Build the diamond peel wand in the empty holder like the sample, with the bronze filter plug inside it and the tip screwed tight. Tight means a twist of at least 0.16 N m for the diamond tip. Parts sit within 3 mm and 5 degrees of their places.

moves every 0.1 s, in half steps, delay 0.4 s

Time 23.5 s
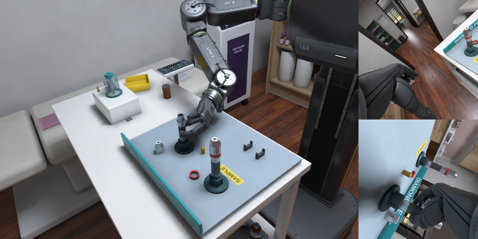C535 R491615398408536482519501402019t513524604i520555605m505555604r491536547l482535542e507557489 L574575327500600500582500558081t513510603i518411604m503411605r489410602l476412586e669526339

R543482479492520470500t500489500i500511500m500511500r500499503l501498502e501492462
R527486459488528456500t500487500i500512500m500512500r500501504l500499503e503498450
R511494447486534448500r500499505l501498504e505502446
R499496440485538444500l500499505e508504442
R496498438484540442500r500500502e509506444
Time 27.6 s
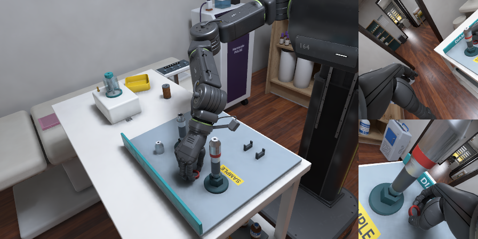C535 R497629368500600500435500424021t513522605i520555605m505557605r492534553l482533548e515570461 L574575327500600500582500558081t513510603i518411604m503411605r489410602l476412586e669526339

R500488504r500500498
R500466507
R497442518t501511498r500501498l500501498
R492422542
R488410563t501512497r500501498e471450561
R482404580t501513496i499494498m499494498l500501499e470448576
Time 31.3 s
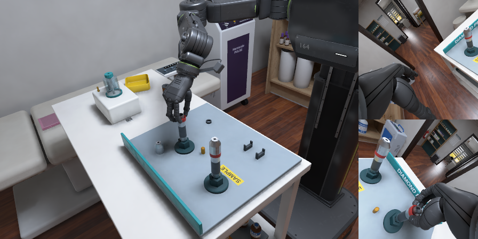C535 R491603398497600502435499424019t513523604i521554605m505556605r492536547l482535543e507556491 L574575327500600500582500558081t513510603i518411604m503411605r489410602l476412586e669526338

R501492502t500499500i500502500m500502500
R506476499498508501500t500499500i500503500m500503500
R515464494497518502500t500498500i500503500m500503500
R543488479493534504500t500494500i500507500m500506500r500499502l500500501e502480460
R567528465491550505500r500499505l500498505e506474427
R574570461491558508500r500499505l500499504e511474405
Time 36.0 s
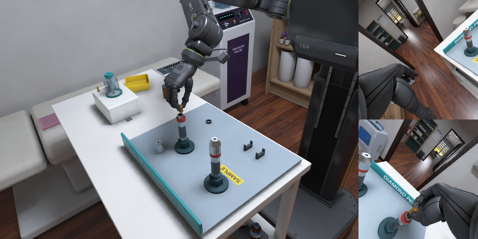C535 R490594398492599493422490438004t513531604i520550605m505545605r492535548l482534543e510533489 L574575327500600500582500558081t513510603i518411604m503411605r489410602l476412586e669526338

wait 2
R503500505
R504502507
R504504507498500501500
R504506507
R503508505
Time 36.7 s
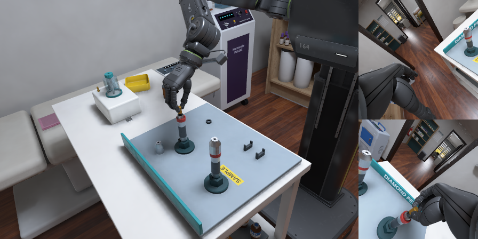C535 R490594398492599493423490437004t513531604i520550605m505545605r491536547l482535543e510533489 L574575327500600500582500558081t513510603i518411604m503411605r489410602l476412586e669526338

R502510503
R502510503
R501510502
R502508503
R501508502
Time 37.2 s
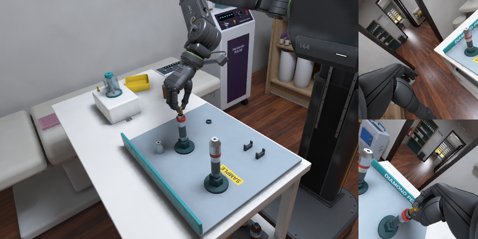C535 R491596399492599493423489437004t513531604i520550605m505545605r491536547l482535543e510534490 L574575327500600500582500558081t513510603i518411604m503411605r489410602l476412586e669526338

R502510503
R501510502
R501510502t500507498i499493498m500498499
hold
hold
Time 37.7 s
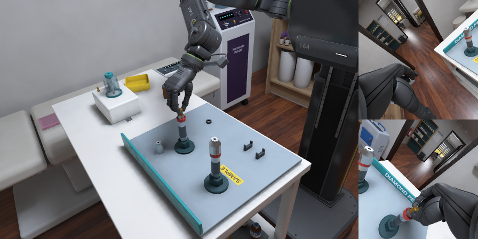C535 R491597399492599493423489437003t512532604i520550605m505544604r491536547l482535543e510535490 L574575327500600500582500558081t513510603i518411604m503411605r489410602l476412586e669526338

hold
R499502503t501505498i499494498m501500500
R499498503t500502499i500498499m501500500
R499480503500492500500t500499500i500501500m500501500
R496464500502482499500t500499500i500502500m500502500
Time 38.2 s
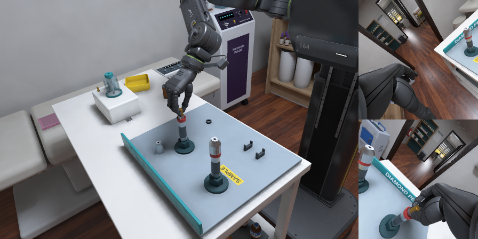C535 R491598399492599493423489437002t512532604i520550605m505543604r491536547l482535543e510535490 L574575327500600500582500558081t513510603i518411604m503411605r489410602l476412586e669526338

R483472499503464498500t500498500i499502500m500502500
R470496497505452497500t500498500i500502500m499503500e500502512
R459524497506442499500t500494500i500505500m499508500r500500501l500500501
R450542494506438499500t501488500i500511500m500515501r500499504l500499503
R447550492504436500500t501484500i500515500m501519501r501497504l501497504
R446552490504434500500t501485501i500513500m501516501r500498505l500499503
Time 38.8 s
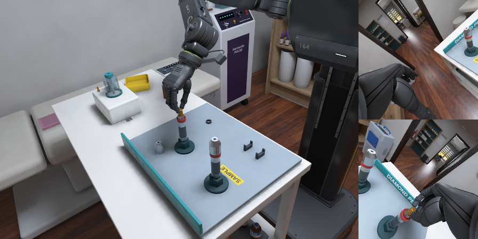C535 R489594398494600493431491428006t511530604i520553605m505545604r491536547l482535543e510534492 L574575327500600500582500558081t513510603i518411604m503411605r489410602l476412586e669526338

R447552492504434500500i500506500r500500503l501498503
R449554493504434500500r500500503
R458556495503436498500l501499502
R467556496503438498500r500500502
R482550497502448499500
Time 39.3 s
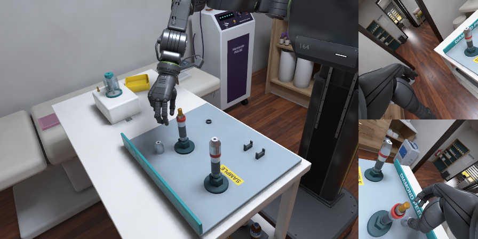C535 R479603397498600497468496405043t512513604i520569605m505567605r492534552l482533547e508544489 L574575327500600500582500558081t513510603i518411604m503411605r489410602l476412586e669526339

R493540500500460500500l500501501
R499524503500476500500
R502512503
R502504503
hold
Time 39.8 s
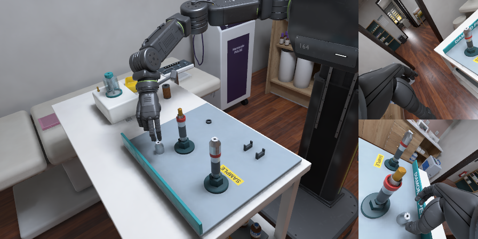C535 R472614395500600500509500400047t512510605i520569605m505569605r492534555l482532549e508560479 L574575327500600500582500558081t513510603i518411604m503411605r489410602l476412586e669526339

hold
hold
R501516502t500505500i500495500m500495500
R501534502
R502546503i500495500m500495500
R502548503t500504500i500495500m500495500
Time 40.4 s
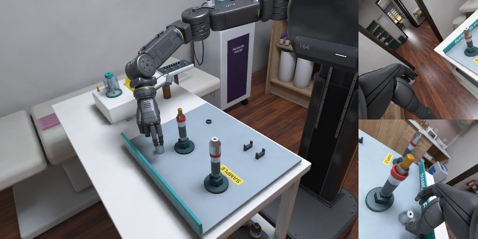C535 R472617395500600500516500401047t513510605i520569605m505569605r492534555l482533550e508561477 L574575327500600500582500558081t513510603i518411604m503411605r489410602l476412586e669526339

R502540503t500505500i500495500m500496500e504516484
R502530503i500495500m500496500e505512488
R501516502t500505499i500495500m500496500
Rt500505499i500495500m500496500
Rt500504500i500495500m500496500
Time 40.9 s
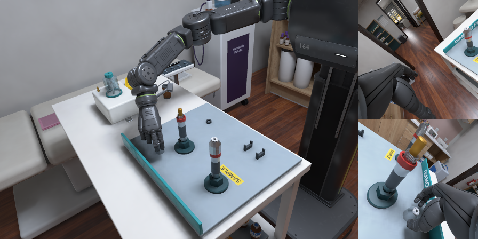C535 R472625395501600500516500401032t513516605i520561605m505561605r492534555l482533550e509566476 L574575327500600500582500558081t513510603i518411604m503411605r489410602l476412586e669526339

R502500503t500499500i500495500m500496500
Rt500499500i499499500m499500500
Rt501508498i499498499m500498499
Rt502516496i499496498m500495498r500500497l500500498
Rt502519495i499493498m500493497
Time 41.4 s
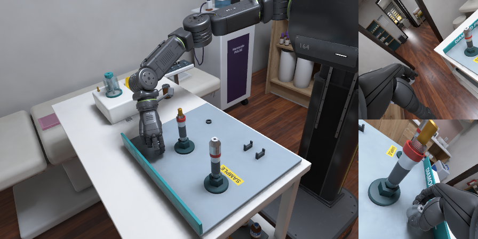C535 R471627395500600500516500401023t513520605i521555606m505556605r492534555l482533550e509566475 L574575327500600500582500558081t513510603i518411604m503411605r489410602l476412586e669526338

Rt501516496i499492498m500492497l501500498
Rt501516496i499491498m500491497r500500498l501501498
R501484502500498500500r500500498
R501462502500496500500t501516495r500500498l500500498
R506430503500492500500
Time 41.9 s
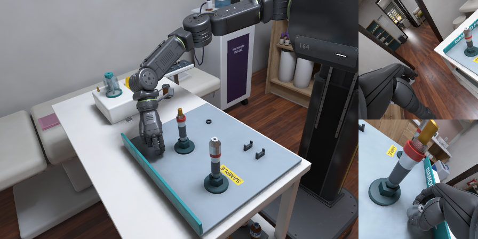C535 R472627395500600500516500401020t513523604i520555605m505556605r492534553l482533548e509566475 L574575327500600500582500558081t513510603i518411604m503411605r489410602l476412586e669526339

R516402504500488500500t500514496i499494498m499493497r500500498l500500498
R534384506500482500500t500511497i499495498m499494498r500500498e492440521
R546376508500480500500t500512497r500501498l500501498e494436529
R559374509500476500500t501514496i499494498m500493497e496434528
R564376511500476500500t501516495i498493498m500492497r500501499e498436524
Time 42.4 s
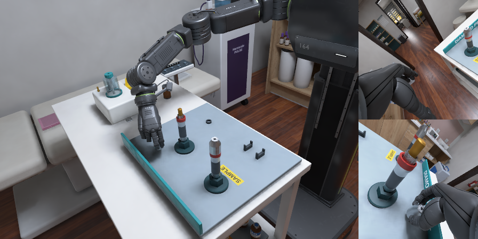C535 R472618395500600500520500402020t513522604i521554605m505555605r492534550l482533545e509562477 L574575327500600500582500558081t513510603i518411604m503411605r489410602l476412586e669526338

R569386510500474500500m500491497l500501499
R569404510500470500500r499501499
R559440509502470499500i499492498
R539486507501476497500
R522514506501484497500
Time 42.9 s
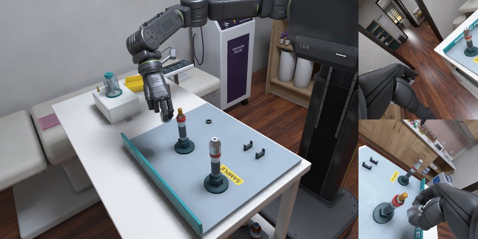C535 R483594397499600500535500406020t513523604i520554605m505556605r492535548l482535543e508549483 L574575327500600500582500558081t513510603i518411604m503411605r489410602l476412586e669526339

R509520504
hold
hold
hold
hold
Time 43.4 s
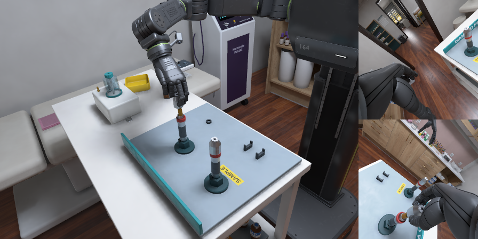C535 R490589398500600500548500412019t513523604i520554605m505556605r491536547l482535543e508547484 L574575327500600500582500558081t513510603i518411604m503411605r489410602l476412586e669526339

Rt501518494i499491497m500490495
R502500503498500501500t502520493m500489495
R503502505
R504504507496500500500i498491497
R504506507
R503508505
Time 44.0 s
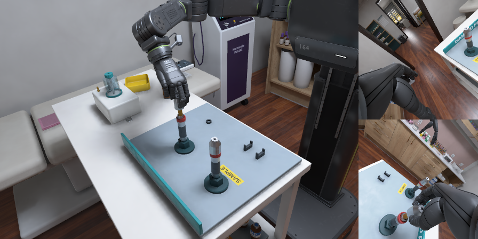C535 R491590398500600500549500413019t513523604i521554605m505555605r491536547l482535543e508548484 L574575327500600500582500558081t513510603i518411604m503411605r489410602l476412586e669526339

R502508503497500499500
R501510502
R501510502
R501512502
R502512503
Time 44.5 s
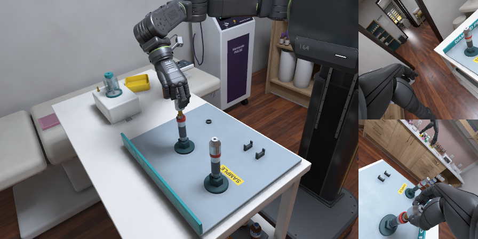C535 R491591398500600498549498413019t513523604i520553605m505555605r491536547l482535543e507549486 L574575327500600500582500558081t513510603i518411604m503411605r489410602l476412586e669526339

R502512503
R502512503
R501512502
R501512502
R501512502
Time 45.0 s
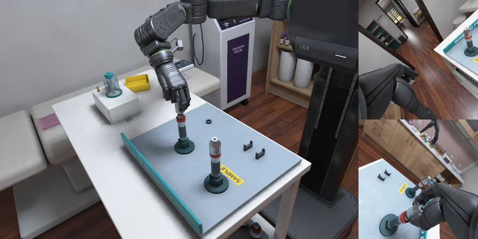C535 R491593398500600497549498413019t513523604i520553605m505555605r491536547l482535543e507550486 L574575327500600500582500558081t513510603i518411604m503411605r489410602l476412586e669526339

R501512502
R501512502
R501512502
R502512503
R502516503
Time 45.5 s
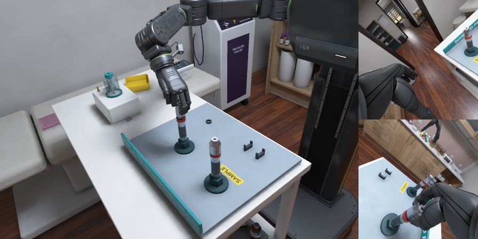C535 R491596398500600497549498413019t513523604i520553605m505555605r491536547l482535543e507552486 L574575327500600500582500558081t513510603i518411604m503411605r489410602l476412586e669526339

hold
R499512503
hold
hold
R499510503500512500500e499494505
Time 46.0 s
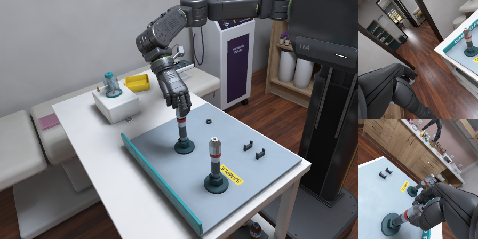C535 R491598398500600497549497413018t513523604i520553605m505555604r491536547l482535543e507553486 L574575327500600500582500558081t513510603i518411604m503411605r489410602l476412586e669526339

R501510502500526500500
R501510502500548500500
R501510502502568499500
R501510502502592499500i499493498
R501510502500610500500e509430527
R503510501500620500500
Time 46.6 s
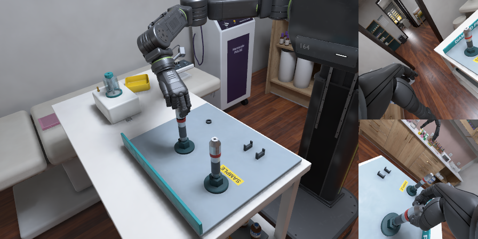C535 R491598398500600497541497409018t513523604i520552604m505555604r491536547l482535543e507551488 L574575327500600500582500558081t513510603i518411604m503411605r489410602l476412586e669526338

R503510501497624499500e510444489
R502508499496628500500
R497508499497636502500
R497506499497642502500e512476414
R497506499498646504500e526460387
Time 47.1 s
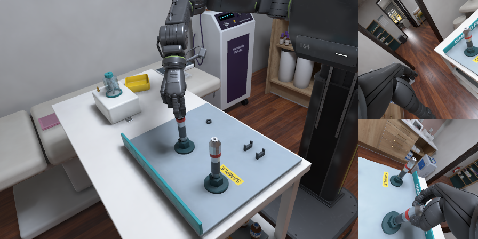C535 R491598398498600500475500403018t511523604i521551604m505556604r491536547l482535543e509539493 L574575327500600500582500558081t513510603i518411604m503411605r489410602l476412586e669526338

R498508501499648503500t506520494i498495499m499487496e548438360
R498508501500648504500e571430344
R498506504500628504500e574442359
R499502503500586504500t504519494i498493498
R500502504
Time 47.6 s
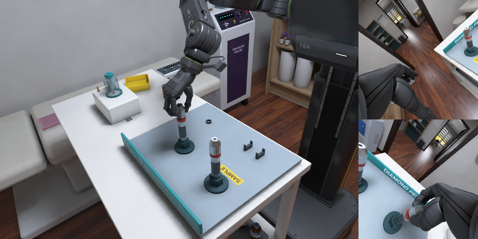C535 R491599397499600500407500464018t510524603i521551604m505556604r491536547l482535543e512531476 L574575327500600500582500558081t513510603i518411604m503411605r489410602l476412586e669526339

R500504504501518502500
hold
R500504504
R501498502500500500500t501518493
hold
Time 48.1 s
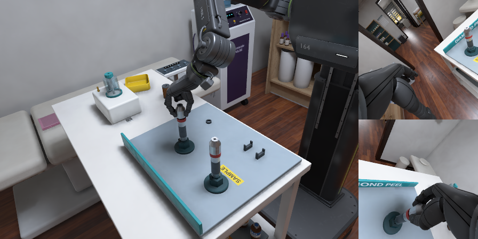C535 R491599397498600501404498529017t514525604i520553605m504556605r491536547l482535543e522524459 L574575327500600500582500558081t513510603i518411604m503411605r489410602l476412586e669526339

hold
hold
hold
hold
hold
hold
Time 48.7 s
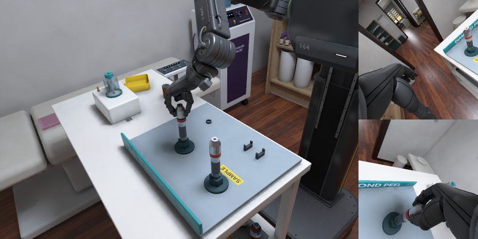C535 R490599397498600502405497530017t514524603i520553605m504556605r491536547l482535543e522524459 L574575327500600500582500558081t513510603i518411604m503411605r489410602l476412586e669526339

Rt500518494
R500500504500498500500t500509498i499496499m500493498
R500504504500492500500t501500500i500500501m500499500
R500504504500468496500t500499500i500501500m500501500
R499500505499430491500t500499500i500502500m500502500
R500496507498396485500t500499500i500502500m500502500e457510600
R500490507499374482500t500498500i500503500m500503500e445538623
R499488505501366483500t499495500i500506500m501504500r500500501l500499503e449550618
R498490504504364486500m501503500r500498505e461552595
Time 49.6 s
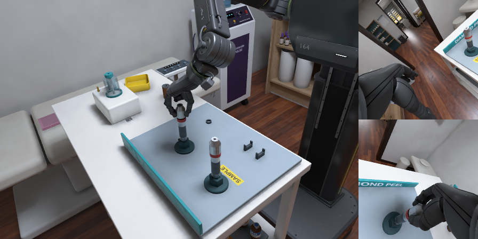C535 R490599397500600502401499515021t514522604i520554605m504558605r491536547l482535543e520523462 L574575327500600500582500558081t513510603i518411604m503411605r489410602l476412586e669526339

R498494501506362490500m501501500r500499504l501498505
R500496500507362491500l500500503
R499496498508362493500i500501500r500500502l500500502
R500498500510364494500l500500501
R502498499510364497500t500500501r500500502l500500501
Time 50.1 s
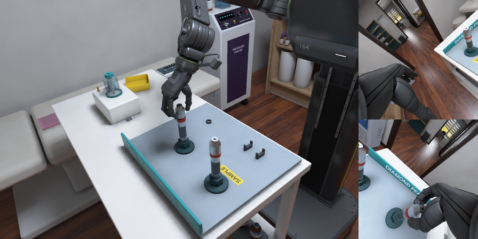C535 R491598398508599509428512432031t513517604i520561605m505562605r491534551l482534546e511531483 L574575327500600500582500558081t513510603i518411604m503411605r489410602l476412586e669526339

R504500500511362498500l501500501e499544443
R507500500511360503500r500500502
R508500502510360506500l501500501e513514420
R508500502511360507500e524490411
R509498504510362508500e533466411
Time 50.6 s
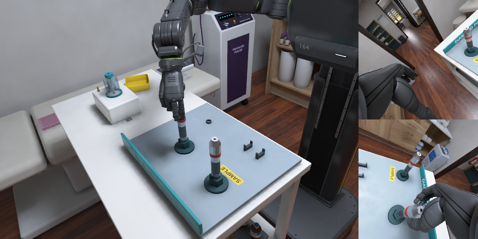C535 R490598398497598521513522403032t513517605i520562606m505562605r491534553l481534548e509543481 L574575327500600500582500558081t513510603i518411604m503411605r489410602l476412586e669526339

R508498505506362510500r500499501l500499501e546438408
R506496506504362511500e558424410
R501494509502364515500e562422420
R499494510499364514500e553438441
R498496513496364514500e534458471
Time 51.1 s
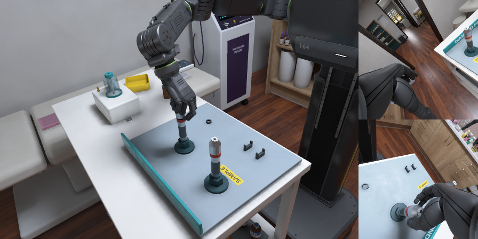C535 R491598398473595514585530457032t513517605i520562606m505562605r491534555l482533550e513540465 L574575327500600500582500558081t513510603i518411604m503411605r489410602l476412586e669526339

R496498514494364513500e510476501
R498500513494386510500e496490514
R498500508497426506500e494500513
hold
hold
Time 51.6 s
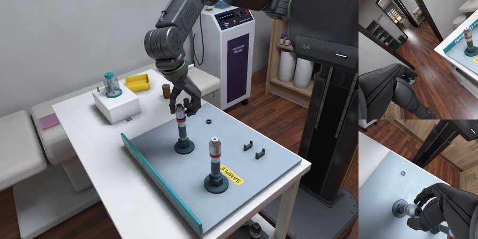C535 R491598398465592481581539543032t513517605i520562606m505562605r491533556l482533550e522527456 L574575327500600500582500558081t513510603i518411604m503411605r489410602l476412586e669526339

hold
hold
R502500503500504500500t500504500i500497500m500497500
R502500503500508500500t500506500i500494500m500495500
R502500503500512500500m500495500
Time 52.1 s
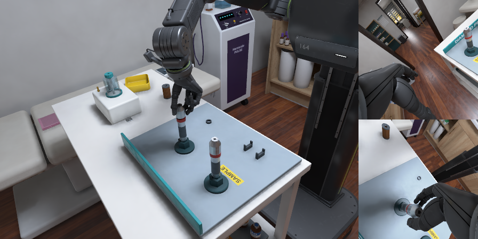C535 R491598398471591469562542566032t513517605i520562606m505562605r491533556l482533550e521527458 L574575327500600500582500558081t513510603i518411604m503411605r489410602l476412586e669526339

R502498503500520500500t500505498i500498499m500499499
R503498501498556501500t501513496i499495498m500497498r500500498l501500498e490516503
R503498498498596501500t502519494i499492497m500493497e481530511
R504498495498626501500t502518495i499490498m500491497r500500497
R501498495500640500500m500490497l501500498
R500500493500646500500i498491498r500500498e488518512
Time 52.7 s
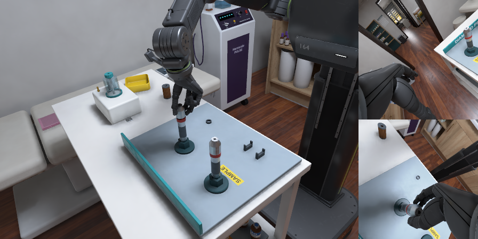C535 R491598398468591472568542561026t513520605i520559605m505559605r491533556l482533550e521527458 L574575327500600500582500558081t513510603i518411604m503411605r489410602l476412586e669526339

R500500493498648501500r500500498l501500498
R499498494498650501500t504518495r500500498l500500498e484512524
R495498496498650501500
R494498497498650501500t505518495r500500498l500500498e486508527
R492498498498650501500e488504528
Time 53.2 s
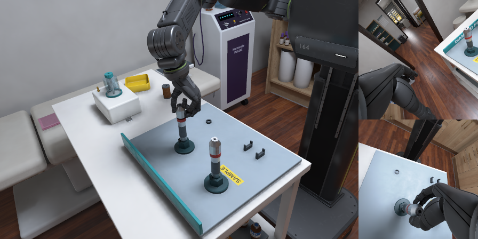C535 R491598398458591507590542487024t511522604i520558605m506560605r492533552l483533547e518531460 L574575327500600500582500558081t513510603i518411604m503411605r489410602l476412586e669526339

R493498500498650501500e490500527
R491498501498650501500t505518495r500501498l500501499e493496523
R492498502500650500500e493500520
R491498505500650500500e498492513
R492498507500650500500e501492509
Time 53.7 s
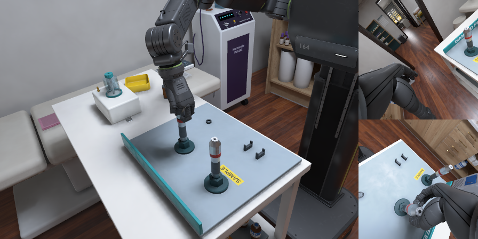C535 R490598397485590540533543416024t512522604i520558605m506560605r492533549l482533544e515532466 L574575327500600500582500558081t513510603i518411604m503411605r489410602l476412586e669526339

R493498509501650502500e505486501
R496498509501650502500e511478491
R497498511500650500500e518472483
R500498512500650500500e521470476
R501498513500650500500e522474471
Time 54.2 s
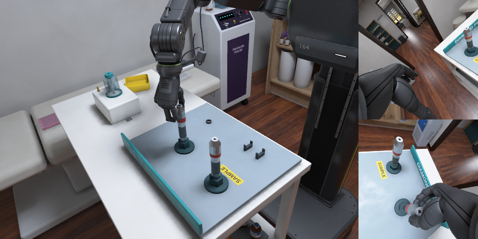C535 R490598397527591533444542429024t513522604i520558605m506560605r492534548l482534544e514530470 L574575327500600500582500558081t513510603i518411604m503411605r489410602l476412586e669526339

R503498512500650500500e522480466
R504498511500650500500e521486464
R506498510500650500500e520492463
R508498509502650499500t505518494r500501499l500501499e509508469
R510498508499650498500
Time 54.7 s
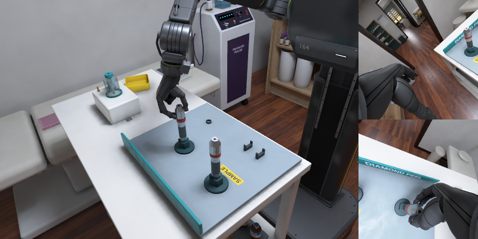C535 R490598398542591494410542513024t513522604i520558605m506560605r492534548l482534544e518524466 L574575327500600500582500558081t513510603i518411604m503411605r489410602l476412586e669526339

R510498506499642498500
R508498505499604498500
Rm499489496r500501500
R502498503499526498500
R502498503
